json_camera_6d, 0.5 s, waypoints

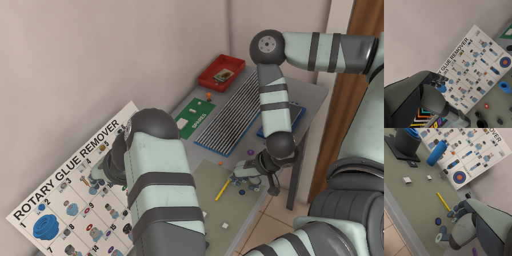R 154 173 1007, 10 70 71, -91 -22 35, 13, tips 14 21 91, 14 58 92, 5 37 62, -8 34 55. L -136 117 678, 11 70 71, 83 32 -45, 81, tips 13 10 103, 18 -89 104, 3 -89 105, -11 -90 102. Base. Camera 879, -11 -69 -71
{"right": {"position": [0.154, 0.173, 1.007], "rotation": [-0.400, 0.677, -0.617, -0.911, -0.223, 0.347], "gripper": 0.013, "thumb": [0.014, 0.021, 0.091], "index": [0.014, 0.058, 0.092], "middle": [0.005, 0.037, 0.062], "ring": [-0.008, 0.034, 0.055]}, "left": {"position": [-0.136, 0.117, 0.678], "rotation": [0.541, -0.642, 0.543, 0.834, 0.323, -0.448], "gripper": 0.081, "thumb": [0.013, 0.010, 0.103], "index": [0.018, -0.089, 0.104], "middle": [0.003, -0.089, 0.105], "ring": [-0.011, -0.090, 0.102]}, "base": [0.000, 0.000, 0.000]}

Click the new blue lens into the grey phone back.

{"right": {"position": [0.153, 0.178, 1.015], "rotation": [-0.401, 0.677, -0.618, -0.911, -0.223, 0.347], "gripper": 0.013, "thumb": [0.014, 0.021, 0.091], "index": [0.014, 0.058, 0.092], "middle": [0.005, 0.037, 0.062], "ring": [-0.008, 0.034, 0.055]}, "left": {"position": [-0.136, 0.117, 0.678], "rotation": [0.541, -0.642, 0.544, 0.834, 0.324, -0.447], "gripper": 0.081, "thumb": [0.013, 0.010, 0.103], "index": [0.018, -0.089, 0.104], "middle": [0.003, -0.089, 0.105], "ring": [-0.011, -0.090, 0.102]}, "base": [0.000, 0.000, 0.000]}
